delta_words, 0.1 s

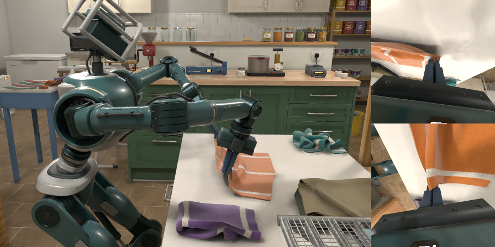R 126 431 971, -29 96 1, 96 29 -4, 3. L 131 433 1327, 54 83 -13, 23 0 97, 4. Base. Camera 1312, 0 28 96, 100 0 0

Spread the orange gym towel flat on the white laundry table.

R left 19 down 16 away 1 tipleft 4 close 1 L left 20 down 16 away 1 tipaway 1 tipleft 2 close 3
